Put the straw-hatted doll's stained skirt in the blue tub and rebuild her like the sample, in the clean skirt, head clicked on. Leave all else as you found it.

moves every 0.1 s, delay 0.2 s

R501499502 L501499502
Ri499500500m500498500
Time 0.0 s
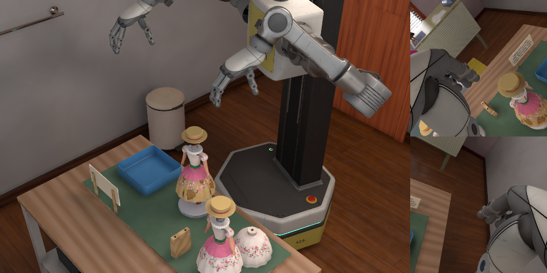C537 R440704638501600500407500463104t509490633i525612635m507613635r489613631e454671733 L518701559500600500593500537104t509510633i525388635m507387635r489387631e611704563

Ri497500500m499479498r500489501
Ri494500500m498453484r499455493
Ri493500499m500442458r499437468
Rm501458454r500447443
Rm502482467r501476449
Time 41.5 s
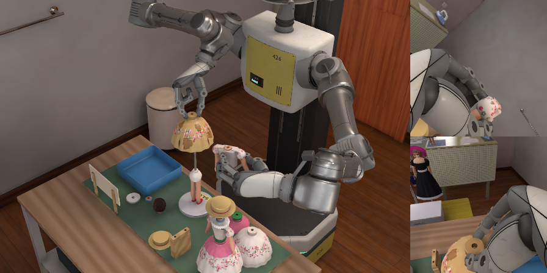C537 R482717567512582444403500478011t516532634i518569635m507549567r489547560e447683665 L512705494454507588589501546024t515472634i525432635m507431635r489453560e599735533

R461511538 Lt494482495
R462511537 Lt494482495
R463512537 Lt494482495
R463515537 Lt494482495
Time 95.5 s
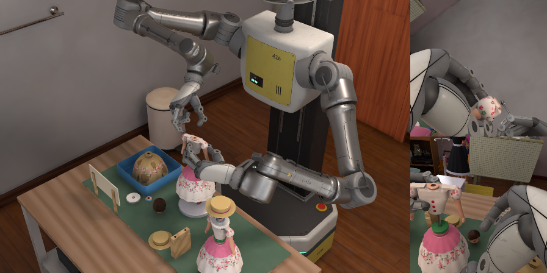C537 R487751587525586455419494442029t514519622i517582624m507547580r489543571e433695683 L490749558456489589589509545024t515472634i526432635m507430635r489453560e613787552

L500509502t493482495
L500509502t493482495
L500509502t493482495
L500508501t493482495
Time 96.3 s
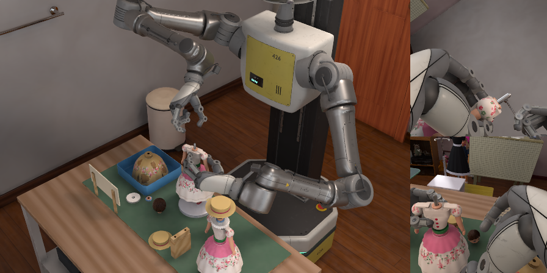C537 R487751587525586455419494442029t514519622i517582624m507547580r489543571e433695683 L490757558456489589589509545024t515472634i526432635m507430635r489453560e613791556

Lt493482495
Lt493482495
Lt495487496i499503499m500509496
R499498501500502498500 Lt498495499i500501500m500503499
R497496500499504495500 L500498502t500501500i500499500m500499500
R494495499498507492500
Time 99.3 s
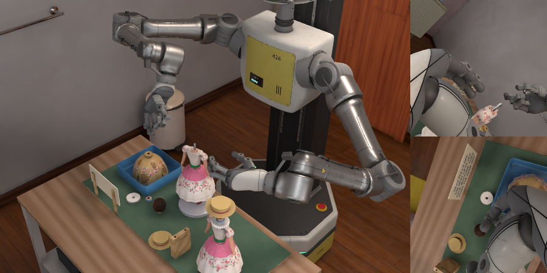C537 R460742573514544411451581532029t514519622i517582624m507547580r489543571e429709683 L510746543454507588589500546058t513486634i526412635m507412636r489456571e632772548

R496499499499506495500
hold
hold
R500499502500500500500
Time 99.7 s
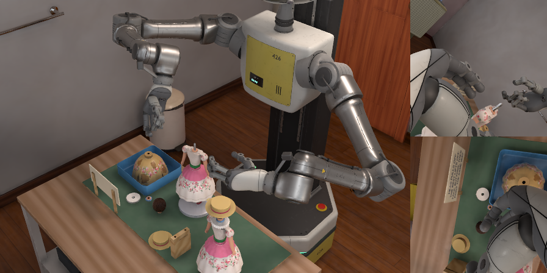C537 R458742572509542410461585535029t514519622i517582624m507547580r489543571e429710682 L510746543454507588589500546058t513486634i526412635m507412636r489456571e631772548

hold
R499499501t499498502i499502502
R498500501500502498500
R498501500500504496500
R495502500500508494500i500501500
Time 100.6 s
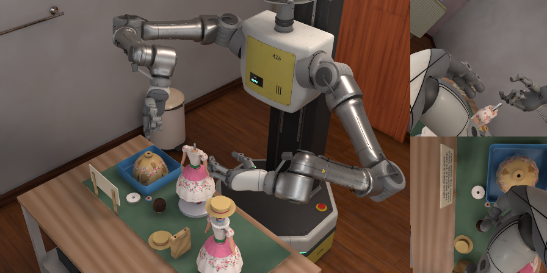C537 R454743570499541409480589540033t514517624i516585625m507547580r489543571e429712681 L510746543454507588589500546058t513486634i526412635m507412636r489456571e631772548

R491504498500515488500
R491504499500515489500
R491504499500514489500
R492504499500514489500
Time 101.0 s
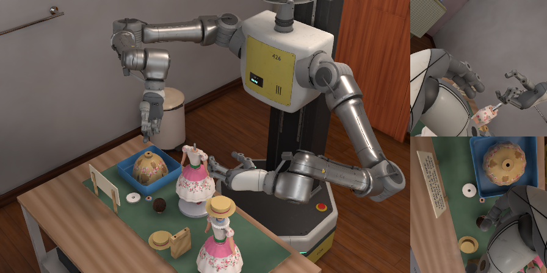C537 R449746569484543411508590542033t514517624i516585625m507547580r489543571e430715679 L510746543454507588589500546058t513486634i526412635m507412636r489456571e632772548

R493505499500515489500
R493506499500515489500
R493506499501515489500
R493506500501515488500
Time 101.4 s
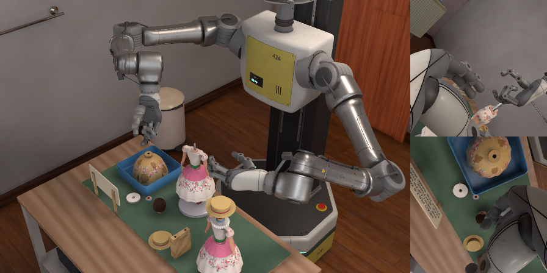C537 R445749568472547416533586538033t514517624i516585625m507547580r489543571e430717678 L510746543454507588589500547058t513486634i526412635m507412636r489456571e632772548

R494506500501515488500
R494506500501515489500
R494506500501514489500
R495506500501514489500
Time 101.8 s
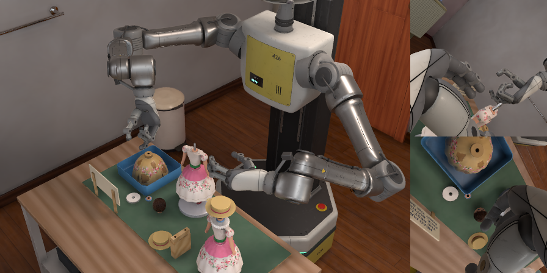C537 R442752568463555425555578530033t514517624i516585625m507547580r489543571e430720676 L510746543454507588589500546058t513486634i526412635m507412636r489456571e632772548

R495506500501515489500
R496506500502515490500
R496507501502515489500
R496508501502514489500
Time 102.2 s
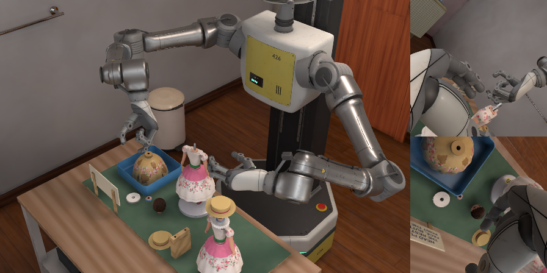C537 R439755568457563436573566517033t514517624i516585625m507547580r489543571e431722674 L510746543454507588589500546058t513486634i526412635m507412636r489456571e632772548

R496508501502514489500
R497507500502515489500
R498507500502515489500
R497507500503515489500
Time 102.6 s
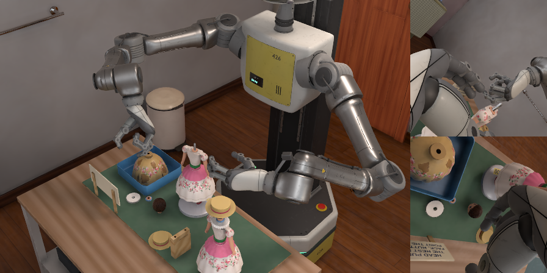C537 R438760568456573448585552501033t514517624i516585625m507547580r489543571e432725672 L510746543454507588589500546058t513486634i526412635m507412636r489456571e632772548

R497507501503515489500
R498507501503514489500
R498507501503514489500
R499507500503514489500
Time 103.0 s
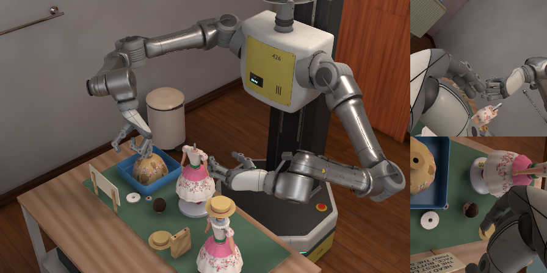C537 R437763568458582460591539485033t514517624i516585625m507547580r489543571e433728670 L510746543454507588589500547058t513486634i526412635m507412636r489456571e632772548

R499506500503514490500
R498506501504514490500
R499507501504515489500
R499507500504515489500
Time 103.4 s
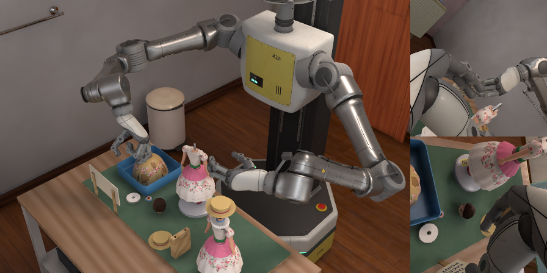C537 R436767568467591475591524465033t514517624i516585625m507547580r489543571e433730669 L510746543454507588589500546058t513486634i526412635m507412636r489456571e632772548

R499507500504514489500
R499507500504514489500
R499506500504514489500
R500506500504514489500
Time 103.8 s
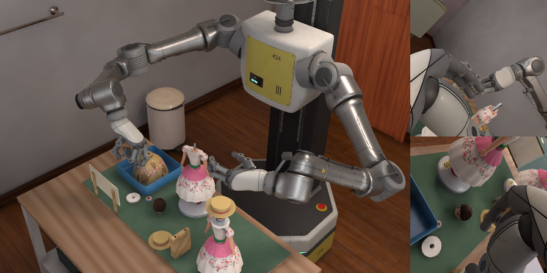C537 R436771568479597488584511447033t514517624i516585625m507547580r489543571e434733667 L510746543454507588589500547058t513486634i526412635m507412636r489456571e632772548

R500507500504514489500
R500509500504514489500
R499513501504513490500
R499520501503509492500
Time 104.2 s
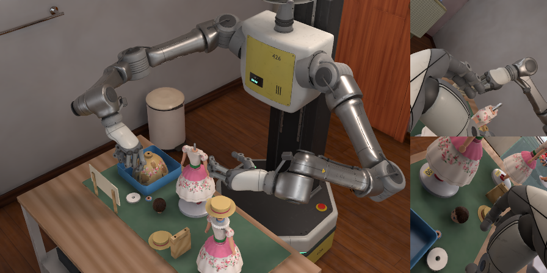C537 R437775568494600497572502430033t514517624i516585625m507547580r489543571e435737666 L510746543454507588589500546058t513486634i526412635m507412636r489456571e632772548

R501526501502505495500
R501531501
R500532502
R500532502
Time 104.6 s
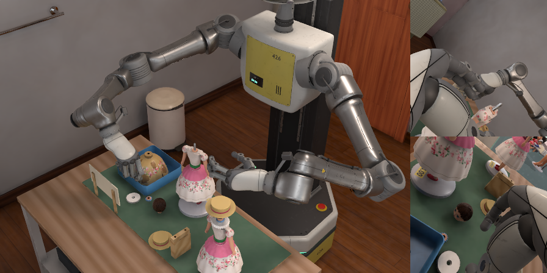C537 R437787568501600501567500425033t514517624i516585625m507547580r489543571e436743666 L510746543454507588589500546058t513486634i526412635m507412636r489456571e632772548

R500530501
R501525501
R500518502
R500509502
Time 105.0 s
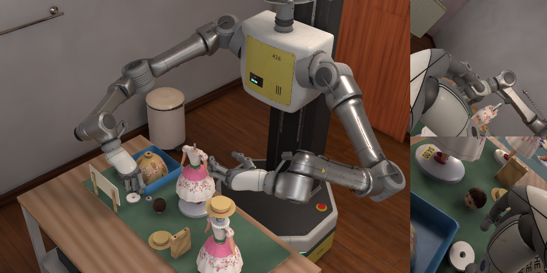C537 R437800568501600501567500426033t514517624i516585625m507547580r489543571e438750666 L510746543454507588589500546058t513486634i526412635m507412636r489456571e632772548

hold
hold
R501502501499501500500
R501505502498501499500
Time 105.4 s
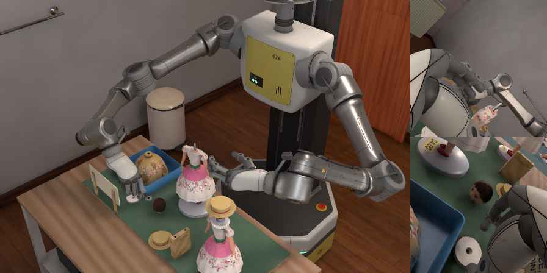C537 R437801568500600500567500426033t514517624i516585625m507547580r489543571e438752666 L510746543454507588589500546058t513486634i526412635m507412636r489456571e632772548

R500508502498500499500
R500509502498500499500
R501508501
R501506501
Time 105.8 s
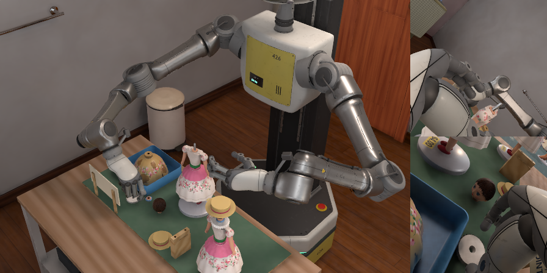C537 R437805568502600498566497425033t514517624i516585625m507547580r489543571e438755668 L510746543454507588589500546058t513486634i526412635m507412636r489456571e632772548

R501505502
R500503502
R500501501
Rt500499500
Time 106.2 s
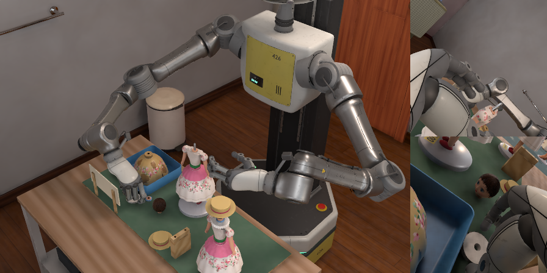C537 R437807568502600498566497425032t514517624i516585625m507547580r489543571e439756668 L510746543454507588589500546058t513486634i526412635m507412636r489456571e632772548

hold
hold
R500500502t501503498i501496498
Rt501507498i501493498
R500500502t502510499i501490499
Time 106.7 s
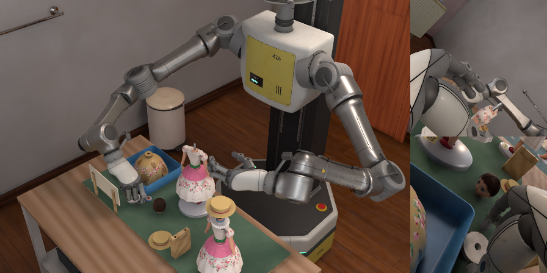C537 R437808568502600498566497425032t514517624i516584625m507547580r489543571e439756668 L510746543454507588589500546058t513486634i526412635m507412636r489456571e632772548

Rt500501500i500499499
Rt499502499i500497498m500500498r500500498
Rt500502499m500500496r500500497
Rt500503499r500500497
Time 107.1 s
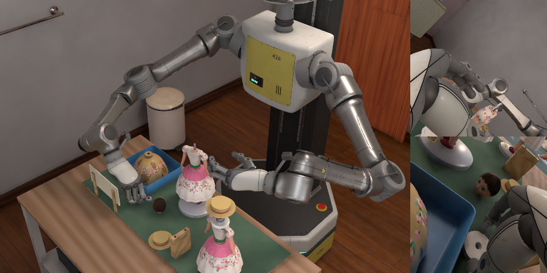C537 R437808568502600498566497425024t515522622i517578623m507547579r489544570e439756668 L510746543454507588589500546058t513486634i526412635m507412636r489456571e632772548

Rt500504499i500496500m500500497r500500497
Rm500500497r500500497
Rt500504500r500501497
R500497501t500505500i501496500m500501498
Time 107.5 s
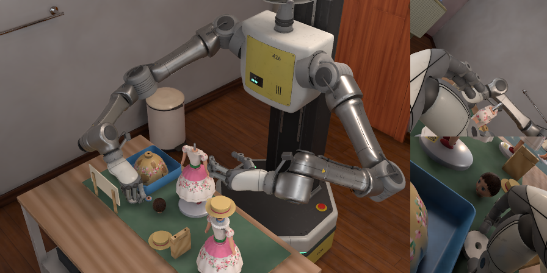C537 R437808568502600498566497425023t515523622i517577623m507547575r489544567e439756668 L510746543454507588589500546058t513486634i526412635m507412636r489456571e632772548

R500494501t500505500
R500492502i501495499
R500490502t500505499i500494498
R500489501t500505499
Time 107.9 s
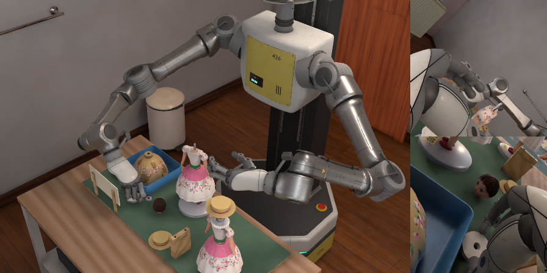C537 R437806568502600498566497425021t515524622i518576624m507548573r489545565e438755668 L510746543454507588589500546058t513486634i526412635m507412636r489456571e632772548

R500490501t500505499
R500490501
R500490501
R500491502
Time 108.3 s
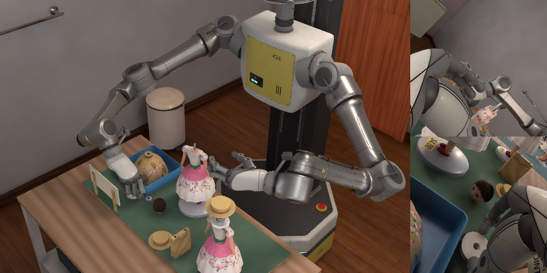C537 R437802568502600498566497425021t515524622i517576623m507548573r489545565e438753668 L510746543454507588589500546058t513486634i526412635m507412636r489456571e632772548

R500493502
hold
R501498501
hold
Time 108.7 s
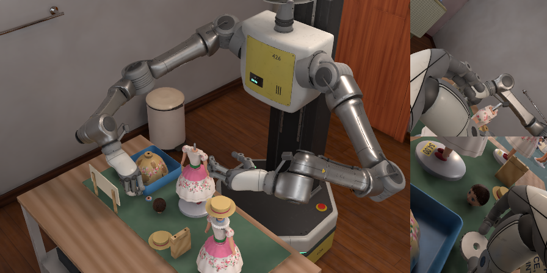C537 R437799568502600498566497425021t515524622i517576623m507548573r489545565e437752668 L510746543454507588589500546058t513486634i526412635m507412636r489456571e632772548

hold
R500495501 Lt500501500i500499500m500498500
R500489501 Lt500502500i500498500
R500480502
R501473502 L500498502
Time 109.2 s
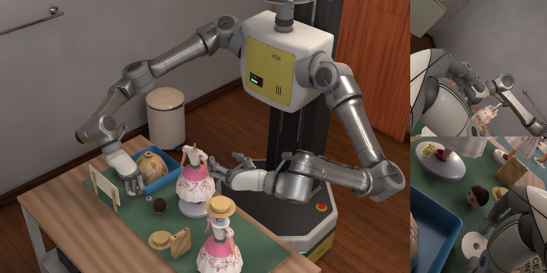C537 R437797568502600498566497425021t515524622i517576623m507548573r489545565e437751668 L510746543454507588589500546059t512487634i526411635m507411636r489456571e632772548

R500467501 L499494501501500501500
R500464501 L498488499503500501500
R501462501 L496478497505500503500
R502462501499500499500 L494468496507500504500
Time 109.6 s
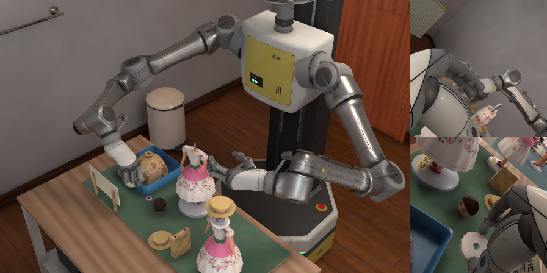C537 R437786568502600497566497425021t515524622i517576623m507548573r489545565e435743668 L510744543454506588589500546061t512488634i526410635m507411635r489456571e631772547

R502461501498501499500 L492462495509500505500
R503460501497501498500 L490460495510500505500
R505458501495501497500 L488462496511501506500
R507457500494501497500 L484464498512501506500e476496493
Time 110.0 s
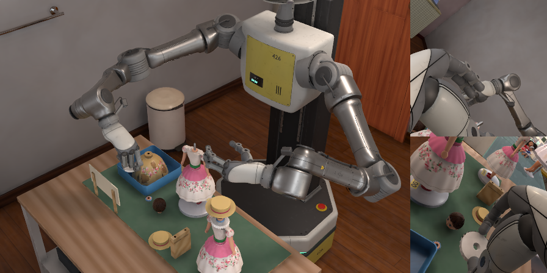C537 R438767568503600495565494425021t515524622i517576623m507548573r489545565e434735669 L506728540454490588589500546061t512488634i526410635m507411635r489456571e624770545

R507457500493501496500 L479467500512500507500
R509456500492501495500 L476471502513500507500
R511455500490502494500e499498503 L472476505514500507500
R512456499489502494500e499499503 L470481507514500507500
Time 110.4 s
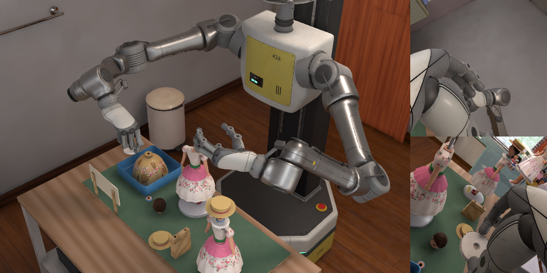C537 R442748567509598484563482425021t515524622i517576623m507548573r489545565e433730671 L498713539457470585589500545061t512488634i526410635m507410635r489456571e613769542

R512456499489502494500e499496502 L468486509513500507500
R512455499489502493500 L467490509513500507500
R513455499489502493500 L467492510512499507500
R513456499489502494500 L467494511512499506500
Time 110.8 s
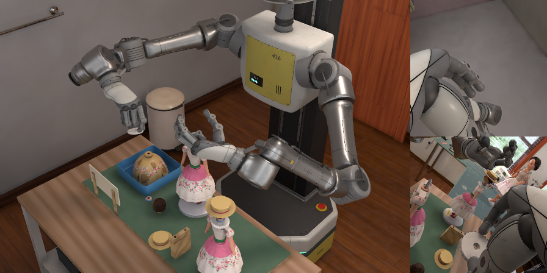C537 R447728565517593468559464427021t515524622i517576623m507548573r489545565e432728673 L484705542463449577590501544061t512488634i526410635m507410635r489456571e598773544

R513455499489502494500 L468494511512500506500
R512455499489502493500 L471495510511500505500
R512456499489502493500 L478497508508500504500
R514457498489502494500 L487497505505500502500
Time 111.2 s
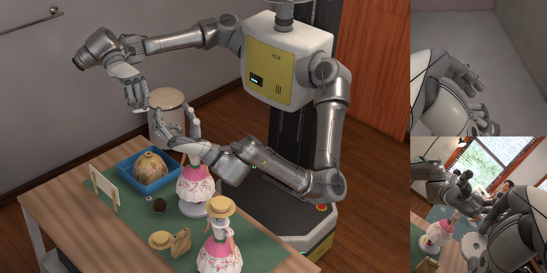C537 R453708564524585453552448432021t515524622i517576623m507548573r489545565e431725673 L470703546468433567590501544061t512488634i526410635m507410635r489456571e583779549

R516461494489502494500 L495498502503500501500
R517469490490502494500
R516487485492502496500
R513504482495501498500
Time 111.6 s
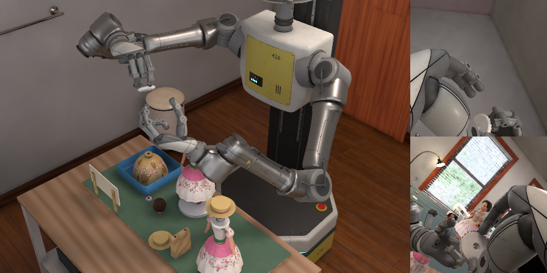C537 R459691560529574440545434440021t515524622i517576623m507548573r489545565e433723670 L466702546470429564590501544061t512488634i526410635m507410635r489456571e578780552

R509510486
R505508492
R503503498
L501499502
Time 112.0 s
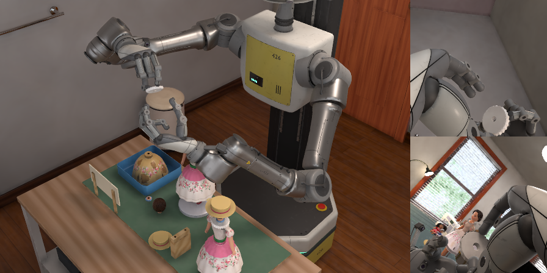C537 R463694554530571436543430443021t515524622i517576623m507548573r489545565e435726667 L466702546470429564590501544061t512488634i526410635m507410635r489456571e578780552

hold
hold
R500501499500499499500
R501503497501498498500
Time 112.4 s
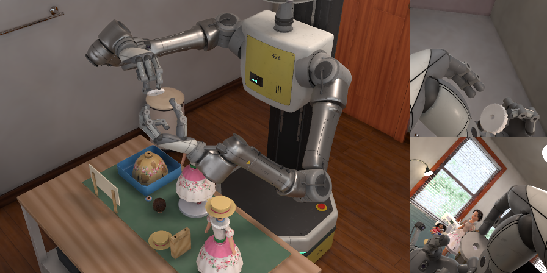C537 R463694553530571436543430443021t515524622i517576623m507548573r489545565e435726666 L467702546470429564590501544061t512488634i526410635m507410635r489456571e578780552

R502506495502497497500
R502507494503496497500
R503507493502497498500
R503507494501499499500
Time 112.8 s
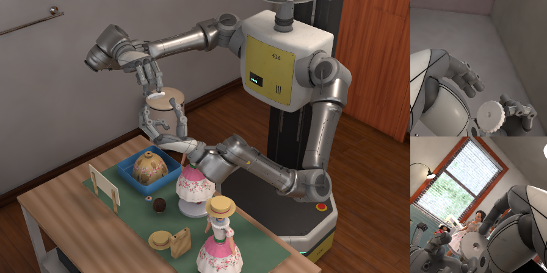C537 R464697551536571440543430443021t515524622i517576623m507548573r489545565e437727663 L467702546470429564590501544061t512488634i526410635m507410635r489456571e578780552

R503506496
R503504497
hold
hold
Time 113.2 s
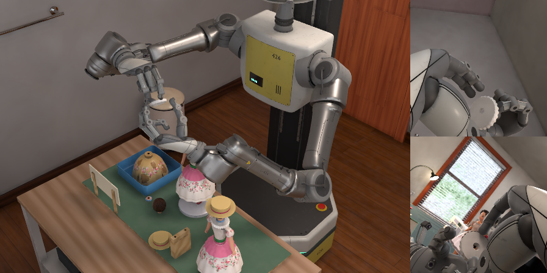C537 R465700548537572441543430442021t515524622i517576623m507548573r489545565e438729661 L467702546470429564590501544061t512488634i526410635m507410635r489456571e578780552

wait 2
L500498502t500498500i500502500m500502500
Lt501494500i500506500m500505500
Lt501491500i500509500m500509500
Lt502489500i500510500m500511500
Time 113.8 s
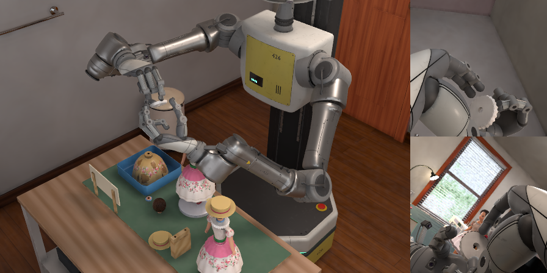C537 R465700548537572441543430442021t515524622i517576623m507548573r489545565e438729661 L466702547470429564590501544057t513486634i526413635m507412636r489456571e578780552

Lt502490500i500510500m500511500
Lt500498500i500501500m499501499
Lt500496499i499501499m499502498r500500498
Lt500491498i499502499m499504498r500500497
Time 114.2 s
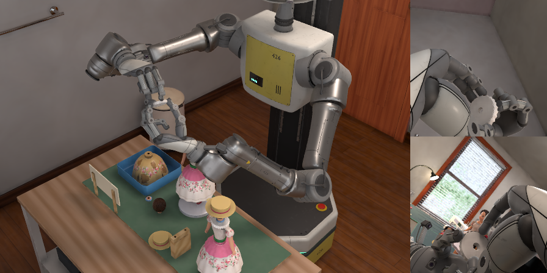C537 R465700548537572441543430442021t515524622i517576623m507548573r489545565e438729661 L466702546470429564590501544040t514478634i526421635m507420636r489456571e578780552

Lt500492499r500500497
R501499501t500505499i501494498 Lt500491499i500505500m500507499r500500497
Rt500505499 Lt500491499i500506500r500500497
Rt500505499 Lt500490498r500500497
Lt500490498m500507498r500499497
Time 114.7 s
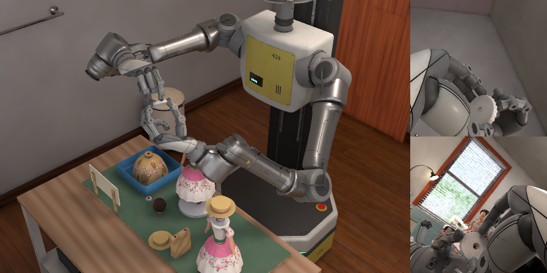C537 R465700548537572441542430442021t515524622i517576623m507548573r489545565e438729661 L466702546470429564590501544038t514476634i526422635m507421635r489456566e578780552

Lt500489498i499505499r500499497
Rt500504500i501496499 Lt500490498r500499497
R500499502t500501500i500499500 Lt500490498r500499497
Rt500499500i500501500 Lt500489498
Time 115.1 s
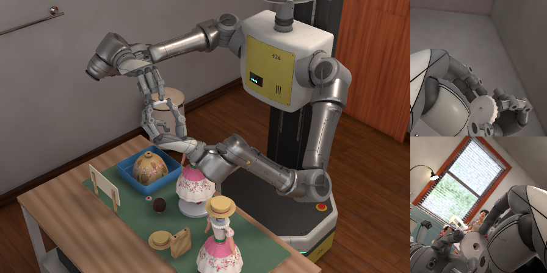C537 R465700548537572441543430442021t515524623i517576623m507548573r489545565e438729661 L466702546470429564590501544038t514476634i526423635m507421635r489455562e578780552

Lt500489498r500499499
Rt500498500i500502500 Lt500489498r500499499
Rt500498500 Lt500489498
R500498502t499496500i499503500 Lt500489498
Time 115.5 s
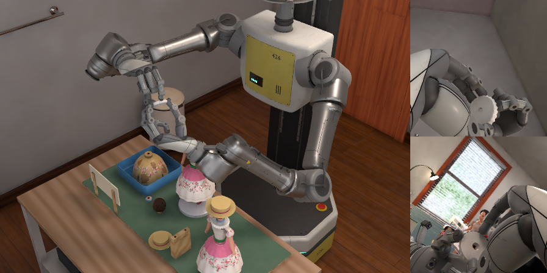C537 R465700548537572441543430442023t515523623i517577623m507548573r489545565e438729661 L466702547470429564590501544038t514476634i526423635m507421635r489454561e578780552

R499495504t499494502i499507502m500499503r500499503 Lt499489498
R498492507m500499505r500499505 Lt499489498m500506499
R496490509m500500505r500499505 Lt499489498
R494488511t500499500m500500504 Lt499489498
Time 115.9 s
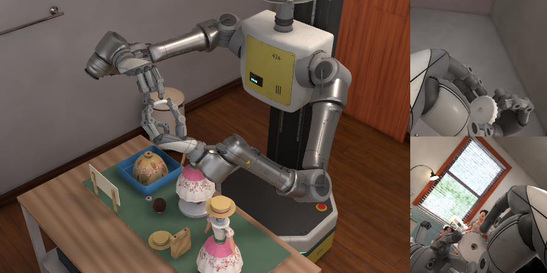C537 R464698550537572441543430442032t514517624i516584625m507547577r489543568e437728661 L466702547470429564590501544038t514476634i526423635m507421635r489454560e578780552

R492484514r500500502e498495502 Lt499489498
R490480518500499500500 Lt499489498
R486484521500497503500 L502499502498500499500t499489498
R483493523501494505500 L503499502496500498500t499489498
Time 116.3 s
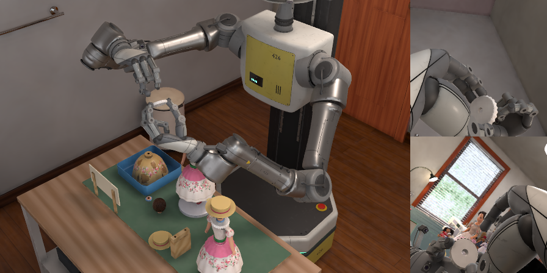C537 R460691556537572441544430443032t514517624i516584625m507547580r489543571e436725664 L466702547469429564590501544038t514476634i526423635m507421636r489454560e578780552

R482509520502490508500 L505499501493499496500t499489498
R483524515502487511500 L506500500490499494500t499489498
R485532511502487512500 L508500501487500493500t499489498e516478483
R486533511503487512500 L509500502485500492500t499489498
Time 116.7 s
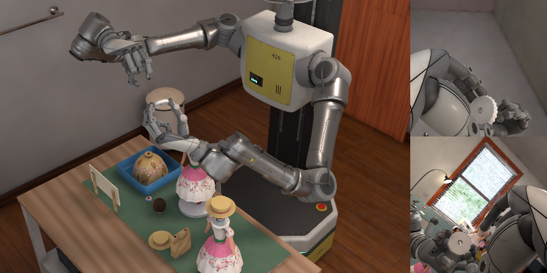C537 R453695564536577447558437448033t514517624i516584625m507547580r489543571e435723666 L468702547465438570589500545038t514476634i526423635m507421636r489454560e583775547

R486533511503486512500 L509500502484500491500t499489498
R488533510503486512500 L509500503483500491500t499489498
R490536509503487512500 L509500502483499491500t498489498
R492537508503487512500 L509500502484499491500t498489498
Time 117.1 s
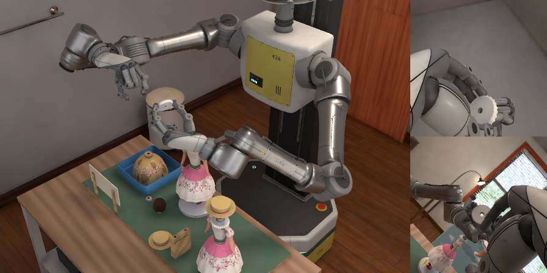C537 R446711568532584457578451461033t514517624i516584625m507547580r489543571e436723663 L471704548459461582589500545038t514476634i526423635m507421636r489454560e592764540

R495538506503487512500 L509500503484500491500t498489498
R498539504503487512500 L508500503484500492500t498489498
R501540502503487511500 L508500503484500492500t498489498
R504540500502488511500 L508500504483500491500t498489498
